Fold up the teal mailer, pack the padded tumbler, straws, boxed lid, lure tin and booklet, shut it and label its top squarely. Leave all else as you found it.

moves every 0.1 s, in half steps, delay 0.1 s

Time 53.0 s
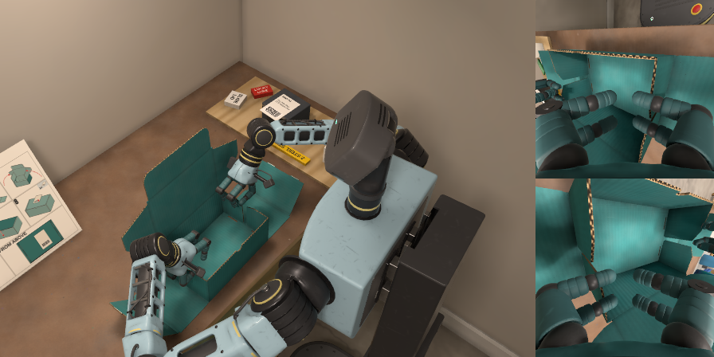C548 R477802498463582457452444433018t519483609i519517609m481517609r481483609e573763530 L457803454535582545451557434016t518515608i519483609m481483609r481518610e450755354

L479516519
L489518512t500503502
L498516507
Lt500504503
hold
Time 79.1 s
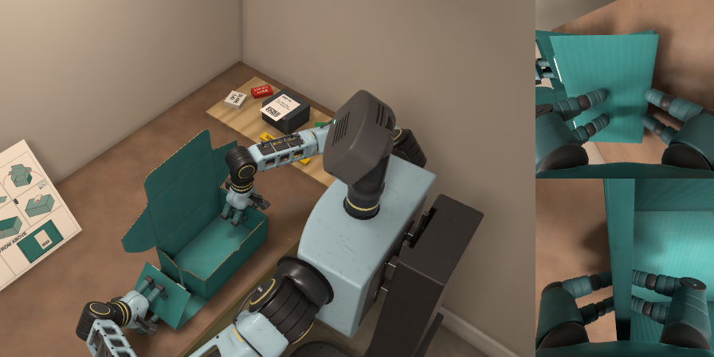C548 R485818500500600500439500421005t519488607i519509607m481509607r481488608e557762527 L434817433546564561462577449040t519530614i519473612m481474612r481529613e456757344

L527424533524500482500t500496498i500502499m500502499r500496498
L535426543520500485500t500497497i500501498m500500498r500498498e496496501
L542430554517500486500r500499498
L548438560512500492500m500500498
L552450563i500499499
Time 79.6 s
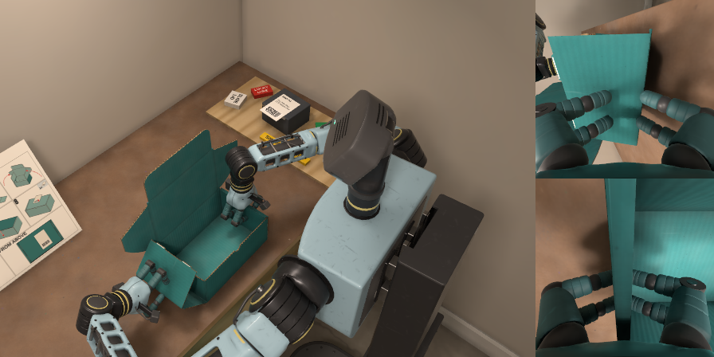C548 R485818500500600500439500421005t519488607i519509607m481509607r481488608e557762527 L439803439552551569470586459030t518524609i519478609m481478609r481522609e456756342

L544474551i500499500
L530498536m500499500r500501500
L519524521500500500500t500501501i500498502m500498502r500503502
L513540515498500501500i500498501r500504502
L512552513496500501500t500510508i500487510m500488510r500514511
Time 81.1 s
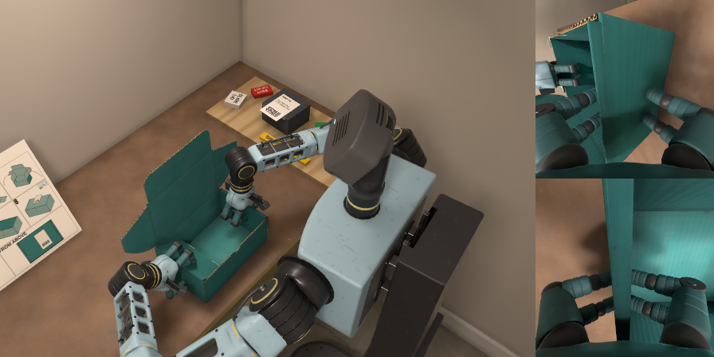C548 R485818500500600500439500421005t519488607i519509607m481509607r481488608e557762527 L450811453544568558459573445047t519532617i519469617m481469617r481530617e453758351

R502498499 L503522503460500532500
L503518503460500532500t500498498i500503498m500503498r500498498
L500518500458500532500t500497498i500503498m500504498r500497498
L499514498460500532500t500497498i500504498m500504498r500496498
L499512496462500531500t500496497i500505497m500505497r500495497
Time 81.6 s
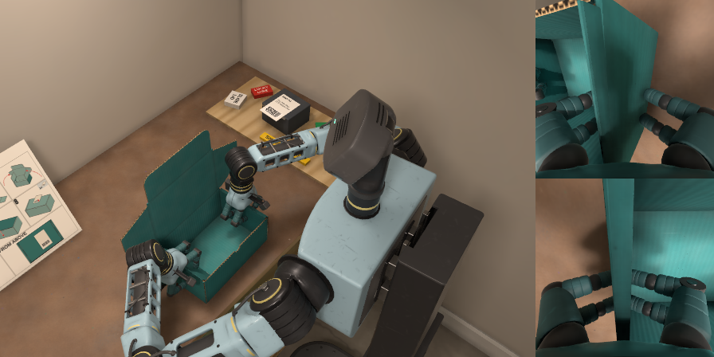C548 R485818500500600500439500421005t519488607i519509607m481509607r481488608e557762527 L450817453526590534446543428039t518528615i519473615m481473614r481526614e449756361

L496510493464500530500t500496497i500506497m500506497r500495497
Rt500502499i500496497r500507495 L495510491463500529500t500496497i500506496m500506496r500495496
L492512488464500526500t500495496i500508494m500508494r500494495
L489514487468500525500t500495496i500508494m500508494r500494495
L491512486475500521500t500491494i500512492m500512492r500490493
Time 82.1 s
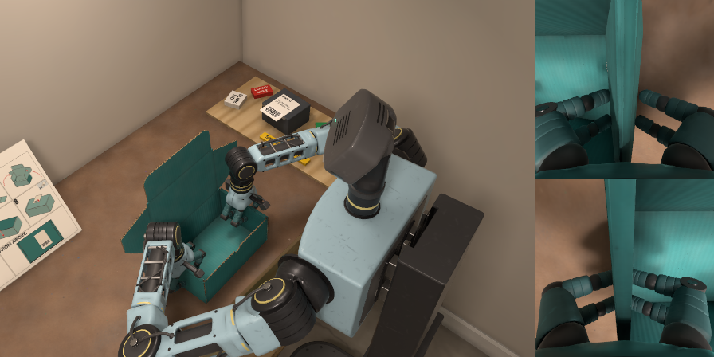C548 R485818500500600500439500421005t519488607i519510607m481510607r481489608e557762527 L449818452510599513440516421029t519523611i519478611m481478611r481520610e447755369

L494510489481500514500i500511494m500511494
L497506490488500508500t500494497i500510495m500510495r500493496
L498502494r500494497
Rr500506496
Rt500501500 Li500507495m500508495r500494497
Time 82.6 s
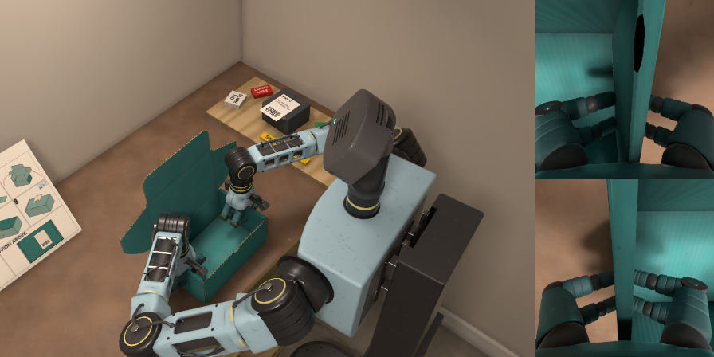C548 R485818499500600500439500421005t519489607i519510608m481510608r481489608e556762527 L448820450500600500440500420014t519515606i519485607m481484607r481514605e447755374

Ri500495496 L499500496500500500500t500497498i500508495
L501502496t500497497r500494496
Rm500495496 Li500509494m500509494r500493496
Lt500497497r500493495
Rr500505496 Lm500509494
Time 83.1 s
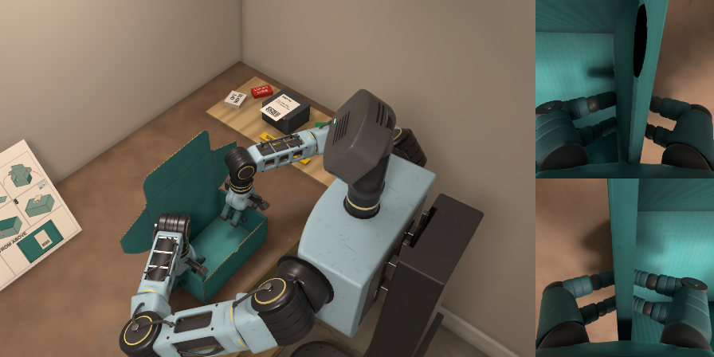C548 R485818499500600500439500421005t519489608i519510607m481510608r481489608e556762527 L447820450499600500440499420012t519514606i519486606m481485606r481513605e447755374

Lt500496496i500509493m500509493r500492494
Lm500510493
L501500497i500509493
Lr500492495
Li500508494m500508494
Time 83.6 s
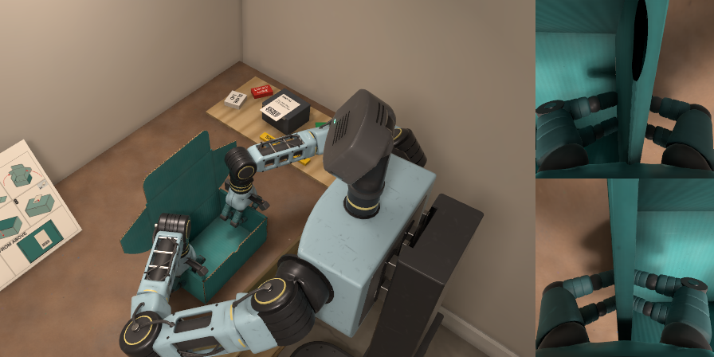C548 R485818499500600500439500421005t519489608i519510607m481510607r481489608e556762527 L447820450499600499440499420010t519513606i519487606m481487606r481512605e447755374

L501506497503500497500t500497497i500507494m500507494r500494496
L501512496506500494500t500498497i500506495m500506495r500495497
L501518496t500500499i500503497m500504497r500498499
L501526496t500501499i500501498m500502498r500499500e501502491
L501528496t500501500i500500499m500501499r500500501
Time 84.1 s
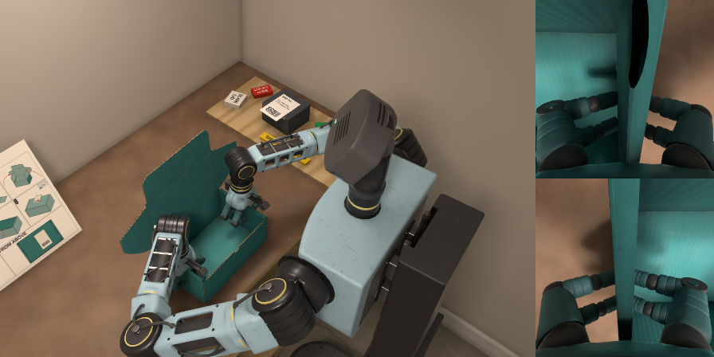C548 R485817499500600500439500421005t519489608i519510607m481510607r481489607e556762527 L448821450500600501440501420012t519515606i519487606m481486606r481513605e447755374

Lt500501500i500501499r500499500
Ri500495497
L500526494499500498500t500499499i500503498m500503498r500497498
Lt500495496i500507495m500508494r500492495
Lt500494496i500509494m500509493r500491494
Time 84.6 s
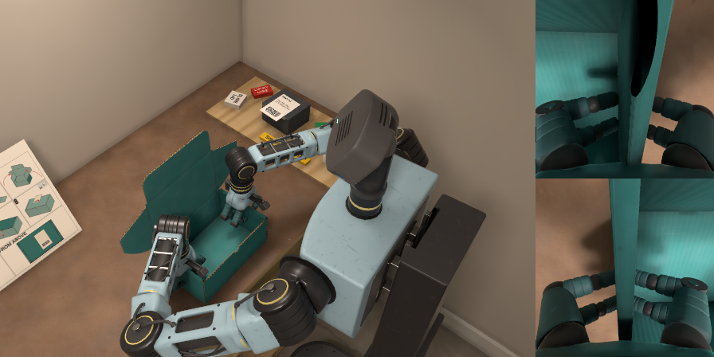C548 R485817499500600500439500421006t519489608i519510607m481510607r481489607e556762527 L448821450500600501440501420012t519515607i519487605m481487606r481513605e447755374

L500526494497502499500t500491495i500511494m500511493r500488493
Rr500505497 L501526496497502499500m500509495r500488493
L501524496497502499500t500492496i500507497
L501524496499500498500t500493496m500507496
Lt500494497i500506497m500507497r500490495
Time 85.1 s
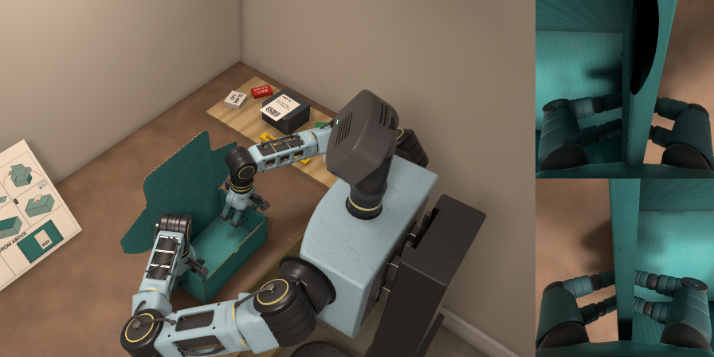C548 R485817499500600500439500421006t519489608i519510607m481510607r481489608e556762527 L447821450498600498440497420003t519512606i519492604m481492604r481511605e447755375

L501526497t500495497i500505497m500506497r500491495
Lt500497498i500503499m500503499r500493497
Lt500498499i500501500m500502500r500495498
L501528497t500499499m500501500r500498499
Lt500501500i500499500m500499500r500501500
L501528497499502498500t500502500i500498500m500498500r500502500
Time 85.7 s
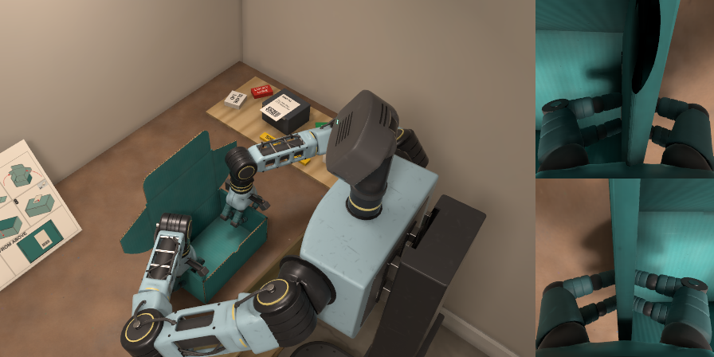C548 R485817499500600500439500421006t519489608i519510607m481510607r481489608e556762527 L447821450497600498440497420005t519512606i519492604m481491604r481511606e447755376

Lt500501500i500499500m500499500r500501500
L503528495t500502500i500498500m500498500r500502500
Lt500503500i500497500m500497500r500503500
L503526495499500496500
Lt500501500
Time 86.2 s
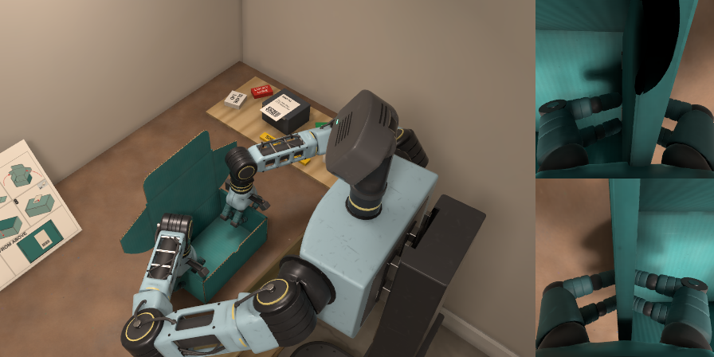C548 R485817499500600500439500421006t519489608i519510607m481510607r481489608e556762527 L447822450497600498440496420010t519516607i519489604m481489604r481515606e447755376

L501524496t500501501i500496502m500496502r500501501
Lt500503501i500493503m500493503r500504502
L501516496t500504502i500493504m500493504
L501506496t500504501i500493503m500494503r500505502
L501496496501500497500t500504501i500494502m500495502r500505501
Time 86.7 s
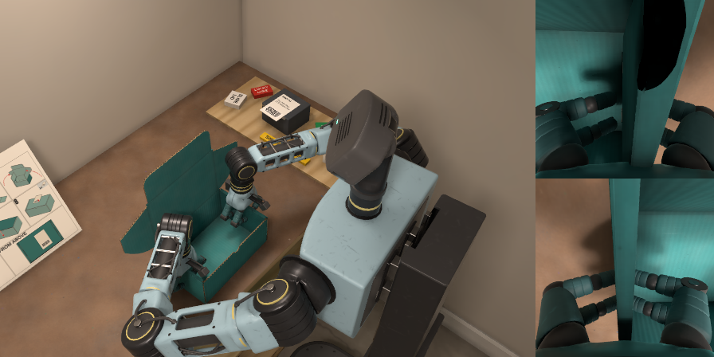C548 R485817499500600500439500421006t519489608i519510607m481510607r481489608e556762527 L447822450497600497440496420021t519519608i519483607m481482607r481519607e447755376

L503486497t500504500i500495501m500495501r500504501
L505474503505500494500t500503501i500496501m500496501r500504501
L508466506t500502501
Rt500501499 L511468507505500494500
L508480506503500497500i500499501
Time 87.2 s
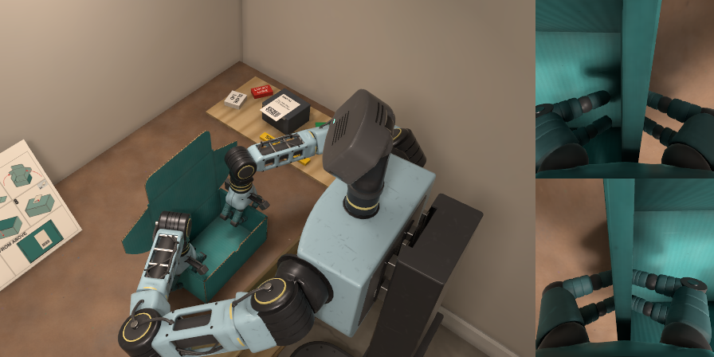C548 R485818500500600500439500421005t519488608i519510607m481510607r481489608e557762527 L448818451499600499440498420033t519525609i519476609m481476609r481525609e446754375

hold
hold
Rt500502499r500506496
hold
hold
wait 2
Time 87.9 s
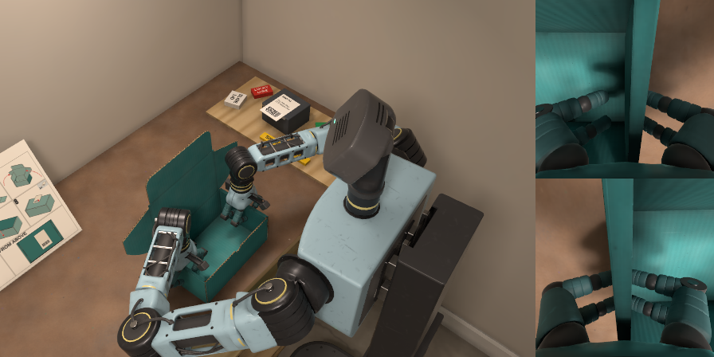C548 R485818500500600500439500421005t519488608i519510607m481510607r481489608e557762527 L448817451500600500440500420034t519525610i519475610m481476609r481525609e446754375

L503500497
hold
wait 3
Rt500501499i500497498m500497498r500503498 L501478497
R501498497t500501500i500499500m500499500r500501500 L501458496
R501496497t500498500i500502500m500502500r500498500 L499438496
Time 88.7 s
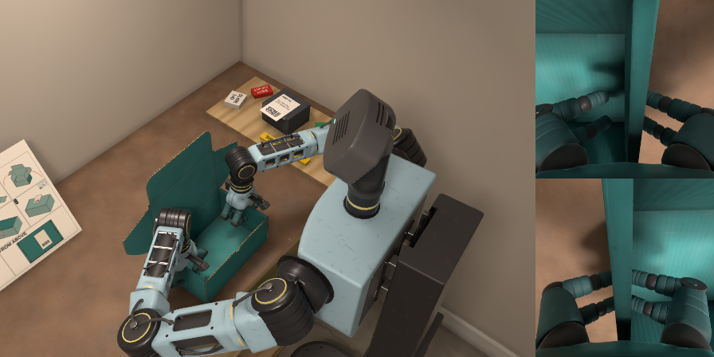C548 R485818500500600500439500421005t519488608i519510607m481510607r481489608e557762527 L449816451500600500440500420034t519525610i519475610m481476609r481525609e446754375

R501494497t500499500i500501500m500501500r500499500 L498432494t500501501i500499501m500498501r500501501
R501486497t500497499i500503499m500503499r500497499 L498430494
R502476499t500499499i500500499m500500499r500500499 L500432494m500499501
R502458499t500492500i500510500m500509500r500491500 L499430492
R502444499t500494501i500508501m500508501r500493501 L499432490
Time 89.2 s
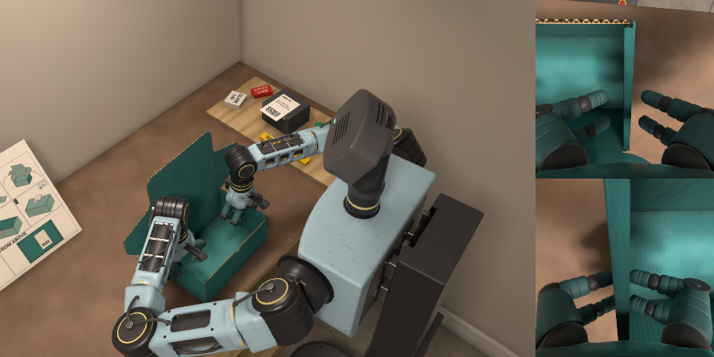C548 R485816500500600500439500420011t519485607i519512607m481513607r481486608e557761527 L448804450500600500440500420035t519526610i519474610m481474610r481526610e444749374

R500432500t500491502i500511502m500511502r500490501 L500434481
R502430499t500495501r500494501 L503436470
R502428499t500495502i500506502m500506502r500494502 L505438463
R504428499t500497502i500504502m500504502 L505440456500498500500t500502501i500499501m500499501r500501502
R506432500t500496503i500504503m500504503r500496503e489472512 L506444452
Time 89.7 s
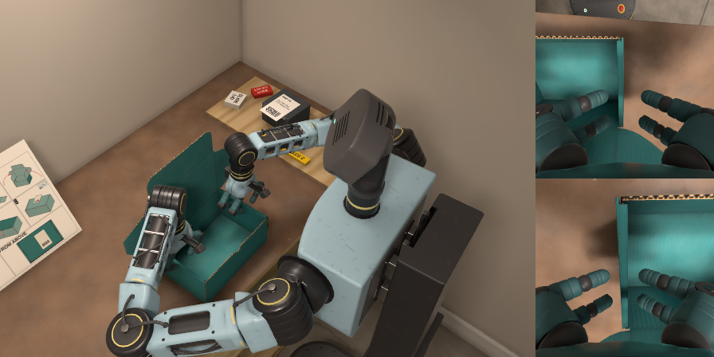C548 R485804500499600500439500421032t519476609i519524609m481524609r481476609e555758529 L448791446500600500440500420035t519526611i519474611m481474610r481526610e443745370

R513438502i500503503e495464516 L508448447t500502502i500498502m500498502r500502502
R522448503t500494505i500506505m500506505r500494505e504464520 L510452444498498501500
R531456505t500494505i500507505m500507505r500493505e516466522 L509452443t500501500i500499500m500499500r500501500e503472451
R542464506t500492506i500508506m500508506r500492506e528472521 L509452443497496499500t500500499
R549472508t500494505i500508507m500508507r500492507 L508452441t500501500i500499500m500499500r500501500
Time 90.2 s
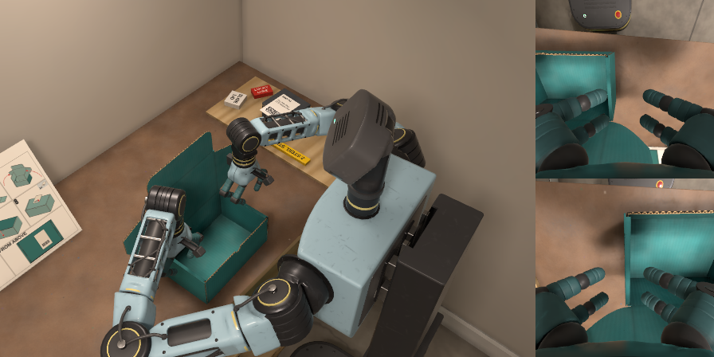C548 R487793500499600500439500420045t519469615i519530615m481530615r481469615e556752532 L449781437499600501441500420040t519528612i519472612m481472612r481527612e443740362

R553478508t500494507i500507507m500507507r500493507 L510454440t500501501i500499501m500499501
R556482510t500495506i500506507m500506507r500495507 L510452440
R557484509t500497508i500505508m500505508r500495508 L510452440500498500500
R559484508t500496507i500505508m500505508r500495508 L508452441
R559482508t500495506i500505506m500505506r500495506 L508454441
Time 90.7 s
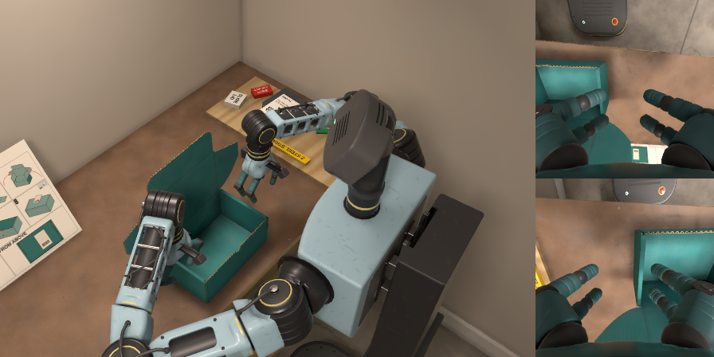C548 R497788502499600500439500421065t519459625i519541625m481541625r481459625e564749536 L451772425500600500442500419041t519529613i519471613m481472613r481528612e445735351

R557484509m500503504 L510456444499498498500
R542488508r500498502 L508468458
L505480475497498499500
hold
hold
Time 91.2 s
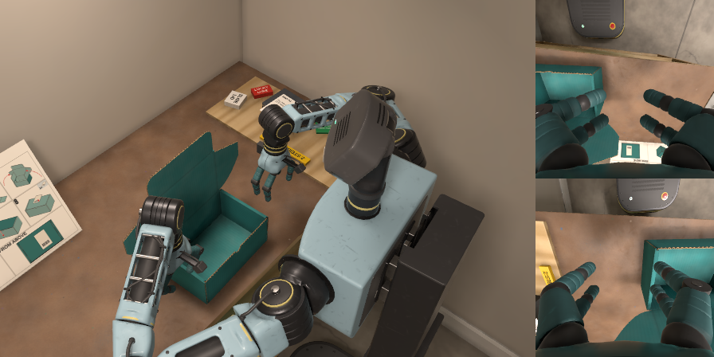C548 R506785503499600500439500421075t519454631i519546631m481546631r481454631e573746538 L452764416500600501443501418041t519529613i519471613m481472613r481528612e448731343

hold
hold
hold
hold
hold
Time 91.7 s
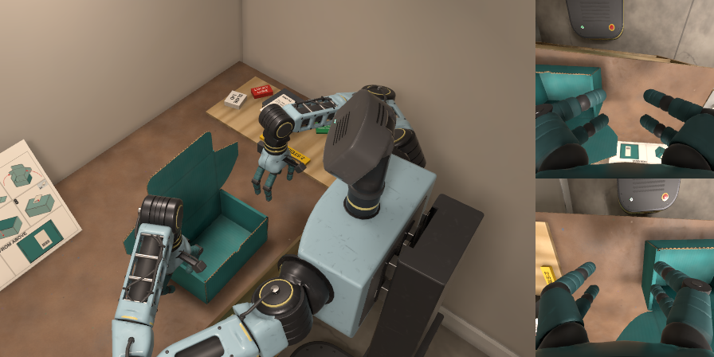C548 R507785504500600500439500421075t519454631i519546631m481546631r481454631e574746538 L452764416500600500443500418041t519529613i519471613m481472613r481528612e448731343

R504500499 L502500499
hold
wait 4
Rt500497501i500503501m500503501r500497501
Rt500490502i500509502m500510501r500491501
Rt500485501i500516501m500516500r500484500
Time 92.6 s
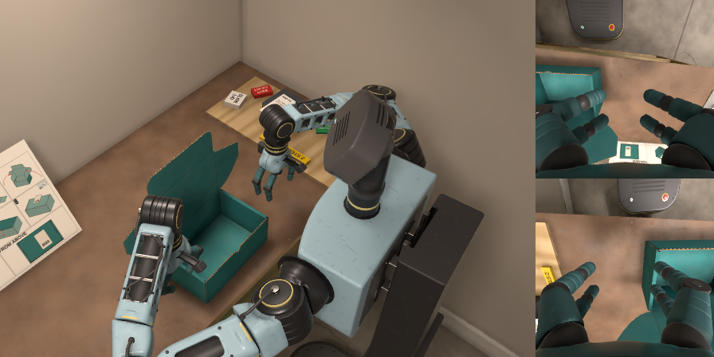C548 R507785504500600500439500421077t519454631i519547631m481546631r481453631e574746538 L452764416500600500443500418041t519529613i519471613m481472613r481528612e448731343

Rt500486500i500517500m500517499r500483499
Rt500489499i500512499
Rt500494499
hold
hold
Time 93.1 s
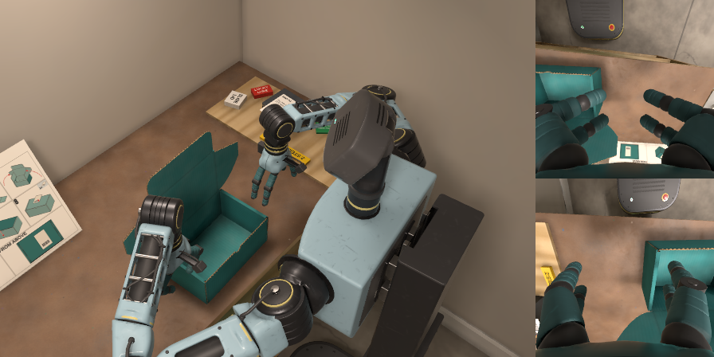C548 R507785504500600500439500421112t519434631i519566631m481565631r481434631e574746538 L452764416500600500443500418041t519529613i519471613m481472613r481528612e448731343

R522498522500514500500i500499500m500498501r500502501
R540498548500530500500t500505502i500493503m500492503r500508503
R560498569500544500500t500504500i500496500m500496500r500504500
R567500579500550500500t500505501i500493502m500492502r500508502
R570498581500550500500t500501499i500499499m500499499r500501499
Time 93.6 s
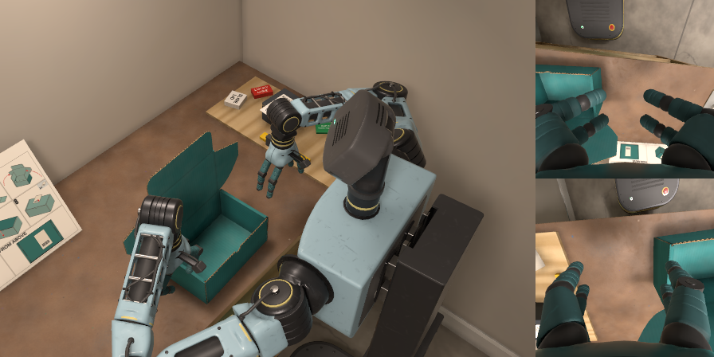C548 R512785511499600500428499430107t519438632i519561633m481561632r481439632e581743538 L452764416500600500443500418041t519529613i519471613m481472613r481528612e448731343

R570500581499552498500t500503499i500499499m500498499r500502499
R568498581501552497500i500500498
R568498581502552499500t500504500i500498499m500498499r500502499
R568498581502552499500t500503500i500497499m500498499r500503499
R570498581500550500500t500504501i500495501m500495501r500505501
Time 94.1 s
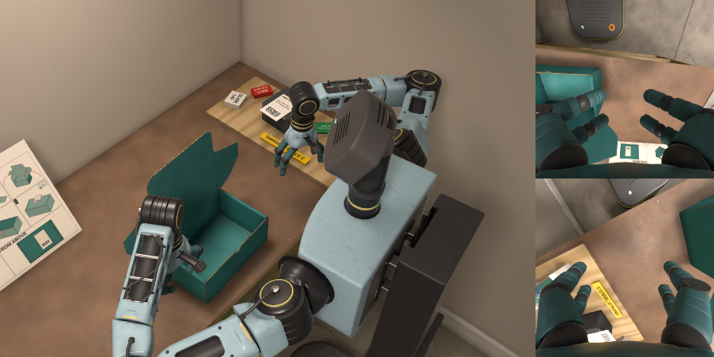C548 R525785527500600500409500459100t519442631i519559631m481557631r481442631e600733536 L452764416500600500443500418041t519529613i519471613m481472613r481528612e448731343

R570498581500552500500t500512501i500483502m500483502r500517502
R570498581500550500500t500504500i500496500m500496500r500504500
R568498581502552499500t500501499i500498499
R568498581502552499500t500501499i500498499m500498499r500502499
R568498581502552499500t500501499i500500499m500501499r500499499
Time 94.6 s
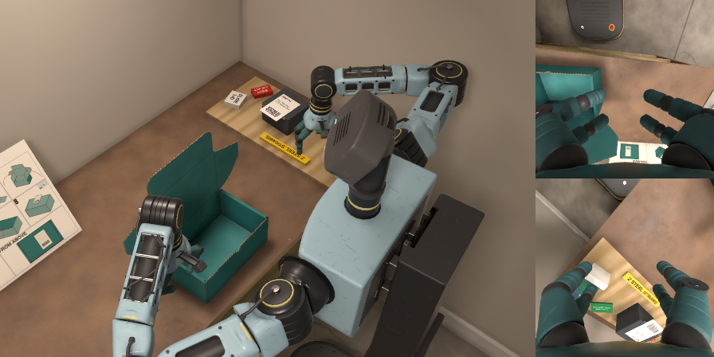C548 R538785542500600499400499492086t519449631i519551632m481550632r481450632e612721530 L452764416500600500443500418041t519529613i519471613m481472613r481528612e448731343

R568498581502550499500t500505500i500494500m500494500r500507500
R570498581502550499500t500501500i500499500m500500499r500500499e524480478
R569500579500552500500t500505500i500494500m500493500r500507500
R569500579500552500500t500501500i500501500m500501500r500500499
R567504579500552500500t500505500i500494500m500494500r500507500
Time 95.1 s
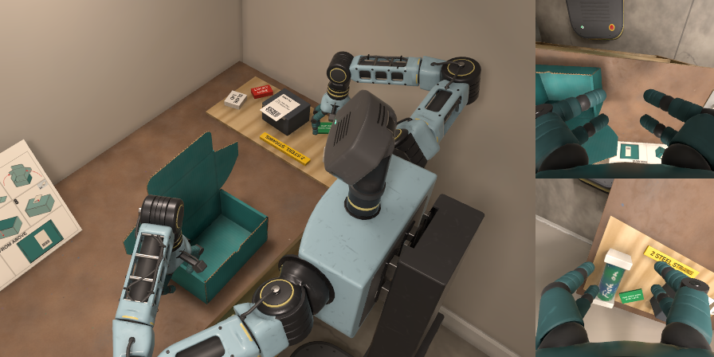C548 R551785559500600500404500527076t519454631i519546632m481545631r481455631e618715525 L452764416500600500443500418041t519529613i519471613m481472613r481528612e448731343

R567518579502550499500t500502500i500499500m500499500r500501500
R563542572501546497500t500504500i500494500m500494500r500506500
R547574554501534497500t500499500i500500499m500501500r500498500
R529598531502520499500t500499500r500498500
R512582513502510499500
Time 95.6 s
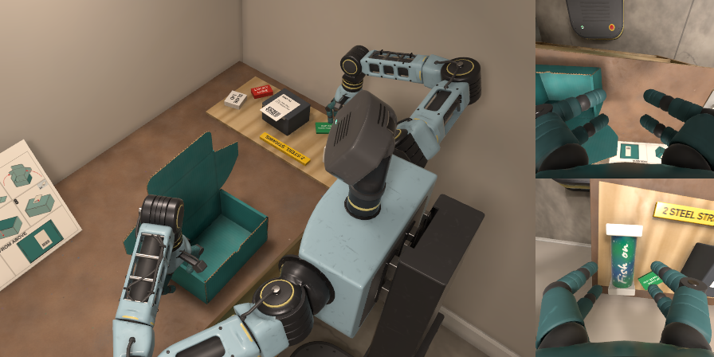C548 R562792573500600499416500554069t519457631i519542631m481542631r481458631e618715525 L452764416500600500443500418041t519529613i519471613m481472613r481528612e448731343

R504552501
Ri500501500
hold
hold
hold
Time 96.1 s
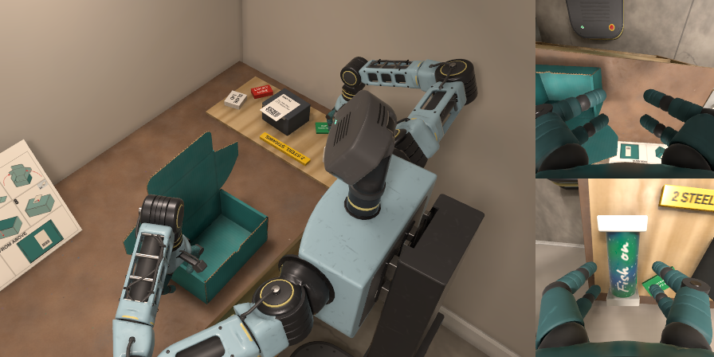C548 R563801574500600500418500557072t519456631i519544631m481544631r481456631e617717527 L452764416500600500443500418041t519529613i519471613m481472613r481528612e448731343

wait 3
R499498498
hold
R499498498
hold
hold
R503522497
R506544498
R506558498
R504560499
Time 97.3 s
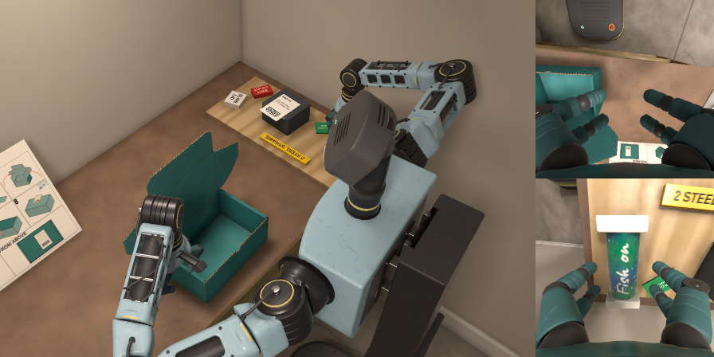C548 R563804574500600500418500557072t519456631i519544631m481544631r481456631e616718527 L452764416500600500443500418041t519529613i519471613m481472613r481528612e448731343

R501556497
R501550497
R501536496
R501520497
hold
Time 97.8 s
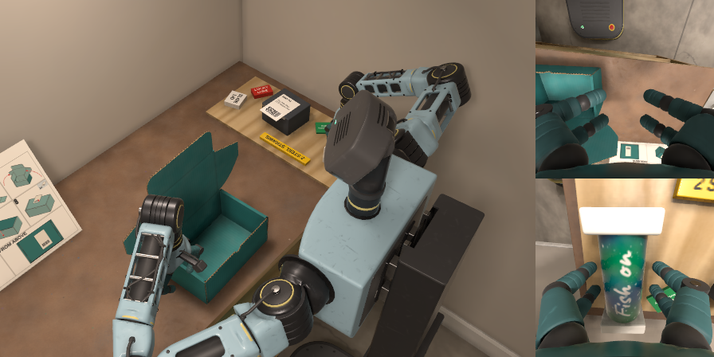C548 R564815574500600499418500557072t519456631i519544631m481544631r481456631e614722529 L452764416500600500443500418041t519529613i519471613m481472613r481528612e448731343

Rt500506500i500493500m500495500r500506500
Rt500512500i500487500m500489500r500512500
Rt500512500m500489500r500512500
Rt500512500i500488500m500489500r500512500
Rt500501500i500498500m500499500r500501500
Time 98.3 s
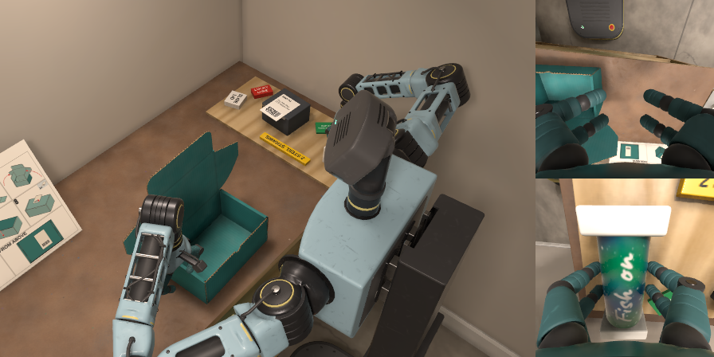C548 R564816574500600500417500557055t519465631i519535631m481536631r481464631e613723529 L452764416500600500443500418041t519529613i519471613m481472613r481528612e448731343

Rt500508499i500484498m500487498r500513498
Rt500517496i500471492m500473493r500527493
Rt500524493i500463487m500465488r500536488
hold
Rm500467489
Rr500534489
hold
R501496497500502500500
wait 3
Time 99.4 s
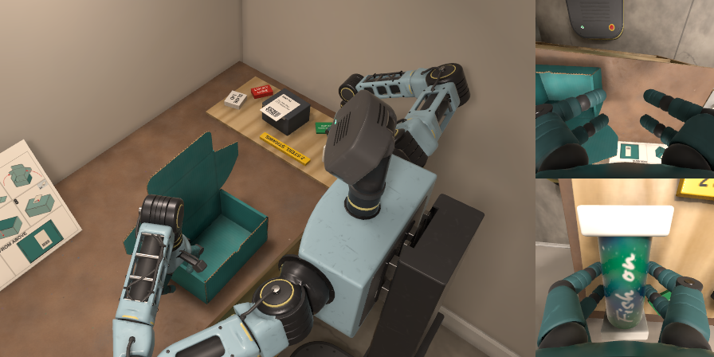C548 R564816574500600500418500557051t519467631i519534631m481533631r481466631e613723529 L452764416500600500443500418041t519529613i519471613m481472613r481528612e448731343

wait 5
R501472497
R501444497
R501408497
R501384497
R496368493
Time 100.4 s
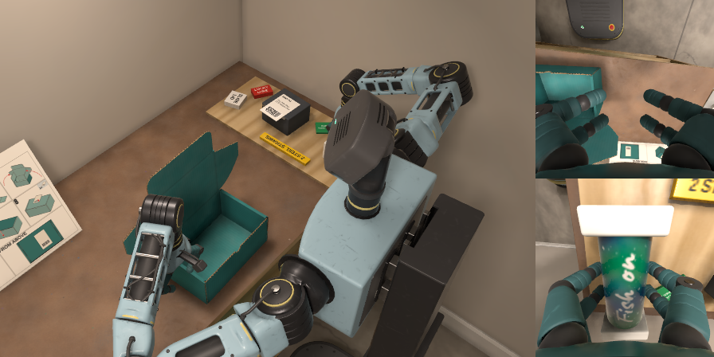C548 R564810574500600500418500557051t519467631i519534631m481533631r481466631e615720528 L452764416500600500443500418041t519529613i519471613m481472613r481528612e448731343

R489366487
R464390461
R437422434500500500500
R413456410
R400478397
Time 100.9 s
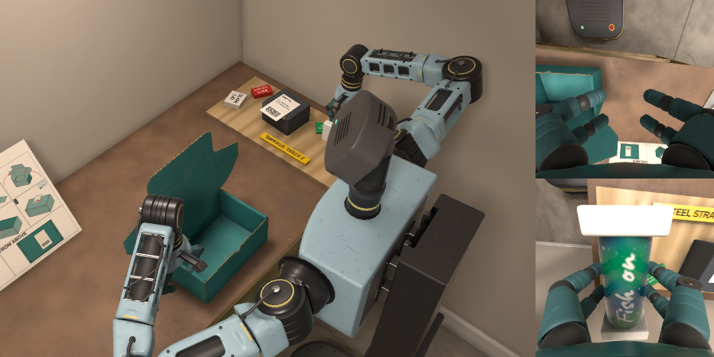C548 R560788569500600500418500557051t519467631i519534631m481533631r481466631e619713524 L452764416500600500443500418041t519529613i519471613m481472613r481528612e448731343

R395490393
R393494389
R393496389500502500500
R393498389
R391498390e418580547
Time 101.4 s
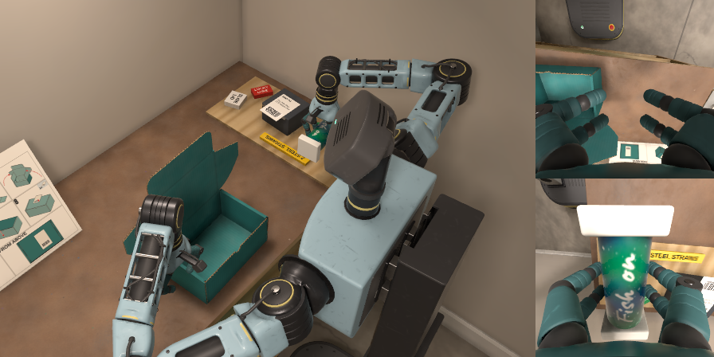C548 R540785550501600500418500557051t519467631i519534631m481533631r481466631e613720529 L452764416500600500443500418041t519529613i519471613m481472613r481528612e448731343

R391498390e406582542
R391496390499500503500
R393496389
R393496389
R393498389
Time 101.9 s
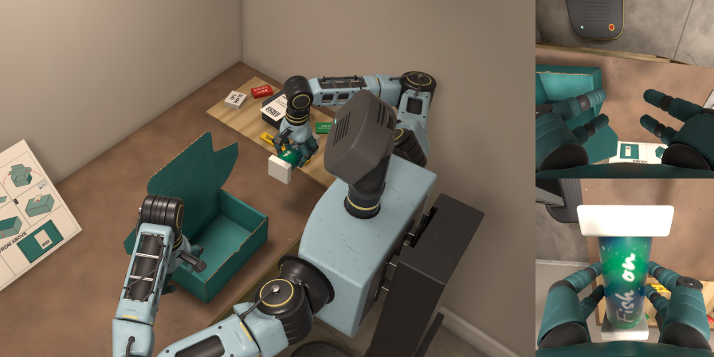C548 R519785529500600500419500558051t519467631i519534631m481533631r481466631e595736537 L452764416500600500443500418041t519529613i519471613m481472613r481528612e448731343

R393498389501502502500
R393498389e351540487
R393496389e354508483
R394496391e356490476
R394496391e359486465
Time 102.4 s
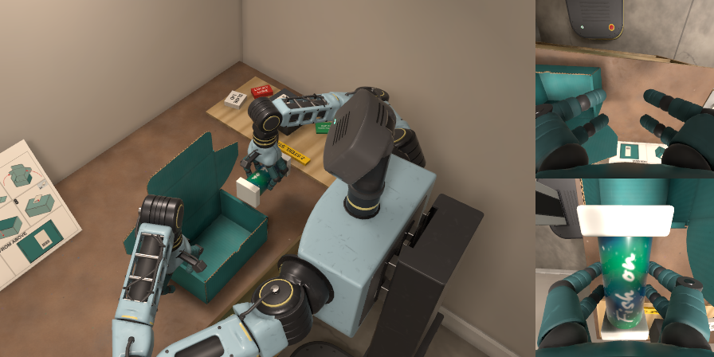C548 R498785508500600500419500559051t519467631i519534631m481533631r481466631e566747537 L452764416500600500443500418041t519529613i519471613m481472613r481528612e448731343

R397496392e365478457
R397498392e369478445
R397500392499502503500e376482434
R403512399e391492428
R415524412
